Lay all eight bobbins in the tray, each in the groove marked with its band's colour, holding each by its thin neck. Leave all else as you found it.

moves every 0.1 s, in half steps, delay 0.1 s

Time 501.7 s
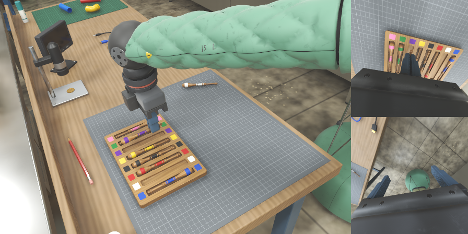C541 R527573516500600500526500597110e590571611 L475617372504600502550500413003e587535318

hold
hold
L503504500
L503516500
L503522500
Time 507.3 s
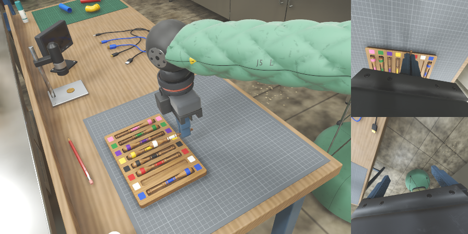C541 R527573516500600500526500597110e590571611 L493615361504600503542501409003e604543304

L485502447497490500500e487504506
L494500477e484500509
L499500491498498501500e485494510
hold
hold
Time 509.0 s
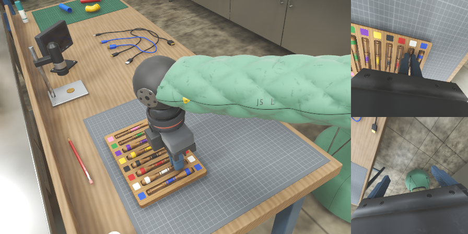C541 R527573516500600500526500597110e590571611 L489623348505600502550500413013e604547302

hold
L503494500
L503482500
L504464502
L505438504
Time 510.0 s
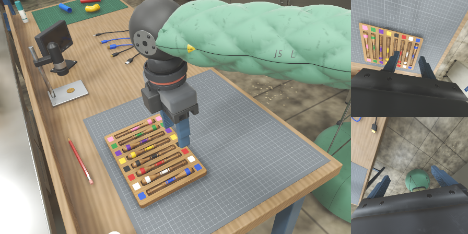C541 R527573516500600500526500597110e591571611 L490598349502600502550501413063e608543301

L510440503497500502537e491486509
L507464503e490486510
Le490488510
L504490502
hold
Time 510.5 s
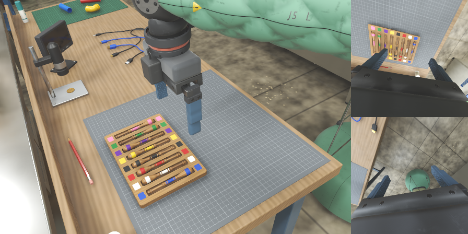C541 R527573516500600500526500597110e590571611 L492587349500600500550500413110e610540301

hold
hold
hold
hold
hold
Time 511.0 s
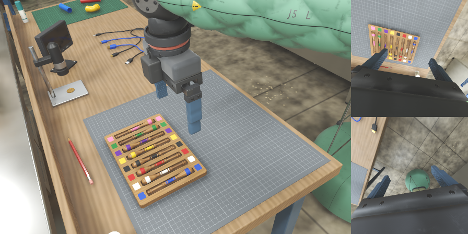C541 R527573516500600500526500597110e590571611 L492586349500600500550500413110e609540301

L503496500
hold
hold
hold
hold
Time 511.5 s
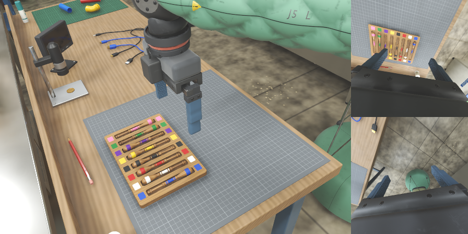C541 R527573516500600500526500597110e590571611 L492586349500600500550500413110e609540301

done
